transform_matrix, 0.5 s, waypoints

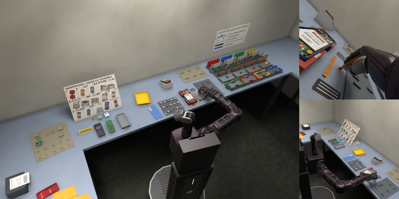R 573 -384 860, 43 2 -90, 89 19 42, 0, tips 13 35 103, 21 49 107, 5 46 106, -9 36 47, -18 35 43. Base. Camera -716 481 2276, 67 -20 -72, -27 -96 1
matrix: -0.180 0.885 0.429 0.573 0.982 0.190 0.021 -0.384 -0.063 0.425 -0.903 0.860; gripper: 0.000; thumb: 0.013 0.035 0.103; index: 0.021 0.049 0.107; middle: 0.005 0.046 0.106; ring: -0.009 0.036 0.047; little: -0.018 0.035 0.043
base: 0.000 0.000 0.000

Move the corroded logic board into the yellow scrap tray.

matrix: -0.181 0.890 0.418 0.571 0.982 0.190 0.021 -0.385 -0.061 0.414 -0.908 0.872; thumb: 0.014 0.046 0.099; index: 0.018 0.039 0.103; middle: 0.005 0.041 0.103; ring: -0.008 0.036 0.047
